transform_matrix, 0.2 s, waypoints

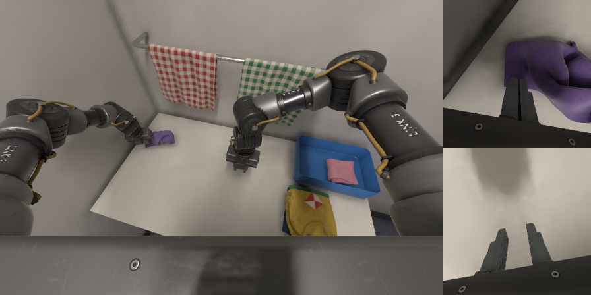R 422 -75 162, 0 0 -100, -27 -96 0, 28. L 644 409 40, 27 5 -96, 18 -98 0, 1. Base. Head 0 56. Camera 121 0 758, 56 0 -83, 0 -100 0
right matrix: 0.962 -0.273 0.002 0.422 -0.273 -0.962 -0.003 -0.075 0.002 0.003 -1.000 0.162; gripper: 0.028
left matrix: 0.945 0.178 0.274 0.644 0.172 -0.984 0.046 0.409 0.278 0.004 -0.961 0.040; gripper: 0.001
base: 0.000 0.000 0.000
head: 0.001 0.977

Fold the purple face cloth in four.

right matrix: 0.962 -0.273 0.001 0.422 -0.273 -0.962 -0.003 -0.075 0.002 0.003 -1.000 0.162
left matrix: 0.945 0.178 0.274 0.643 0.171 -0.984 0.047 0.409 0.278 0.003 -0.961 0.025; gripper: 0.005
